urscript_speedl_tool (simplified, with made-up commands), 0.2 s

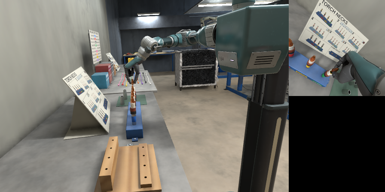R -79 200 964, -2 100 -1, -100 -2 -8, 2, tips 15 34 124, 16 57 125, 7 45 64, -10 42 57, -22 41 52. Base. Camera 1180, -2 29 96, 100 5 0

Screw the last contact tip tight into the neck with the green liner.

speedl(in_tool([-0.006, 0.001, 0.022, 0.00, 0.00, 0.00]), a=5)
rq_move(255)
set_thumb([0.000, 0.000, 0.000])
set_index([0.000, 0.000, 0.000])
set_middle([0.000, 0.000, 0.000])
set_ring([0.000, 0.000, 0.000])
set_little([0.000, 0.000, 0.000])
set_base([0.000, 0.000, 0.00])
